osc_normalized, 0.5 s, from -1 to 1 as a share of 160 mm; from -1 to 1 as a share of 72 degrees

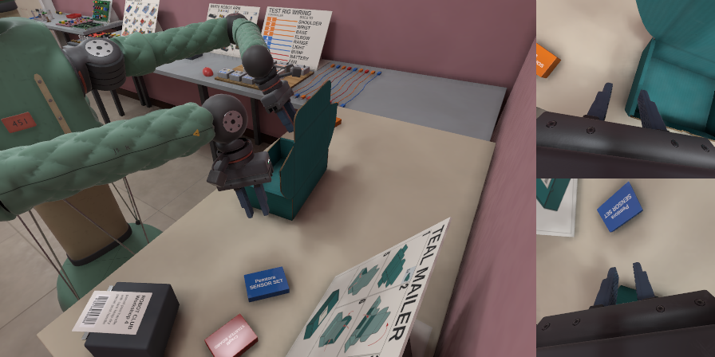R 817 213 122, 28 4 -96, -75 -61 -24, 24. L 629 547 117, 47 18 -87, 36 -93 1, 41. Base. Camera 1189 -94 586, -57 53 -62, 71 70 -6

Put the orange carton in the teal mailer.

[0.532, -0.229, -0.122, 0.095, 0.160, -0.647, -0.47, -0.078, 0.834, -0.007, -0.164, 0.107, 0.462, -0.28, 0.000, 0.000, 0.000]
